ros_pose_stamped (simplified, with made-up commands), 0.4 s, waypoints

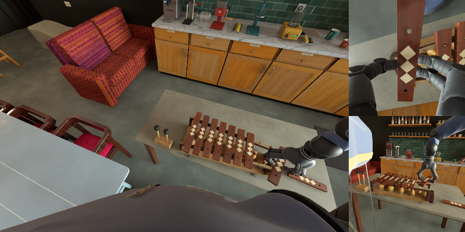R 338 -535 216, 1 0 -100, 60 80 1, 37, tips 0 -29 158, 15 30 160, -15 30 160. Base. Camera 124 -7 929, 58 4 -82, 5 -100 -1
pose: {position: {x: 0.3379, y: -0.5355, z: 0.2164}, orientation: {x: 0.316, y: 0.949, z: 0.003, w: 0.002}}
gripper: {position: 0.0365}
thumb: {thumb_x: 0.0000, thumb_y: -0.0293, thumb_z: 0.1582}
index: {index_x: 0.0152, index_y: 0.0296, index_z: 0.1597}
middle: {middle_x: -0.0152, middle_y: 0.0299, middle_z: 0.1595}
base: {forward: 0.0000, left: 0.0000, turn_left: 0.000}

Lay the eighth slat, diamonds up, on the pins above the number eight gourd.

pose: {position: {x: 0.3991, y: -0.5167, z: 0.2349}, orientation: {x: 0.185, y: 0.983, z: 0.003, w: 0.002}}
gripper: {position: 0.0216}
thumb: {thumb_x: 0.0000, thumb_y: -0.0199, thumb_z: 0.1544}
index: {index_x: 0.0152, index_y: 0.0217, index_z: 0.1567}
middle: {middle_x: -0.0152, middle_y: 0.0212, middle_z: 0.1562}
